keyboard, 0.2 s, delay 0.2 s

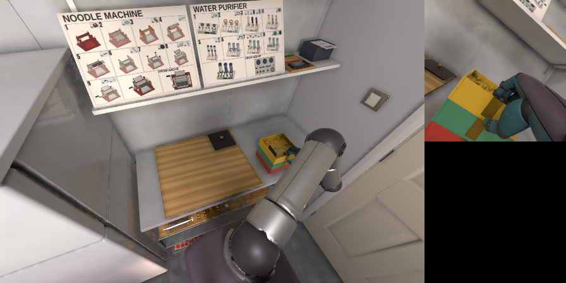R 419 737 555, -28 73 62, -29 -68 67, 28, tips 15 22 124, 21 64 124, 4 65 125, -12 67 122, -27 93 108. Base. Camera 1698, 0 74 67, 100 0 0

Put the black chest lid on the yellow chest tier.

> r14
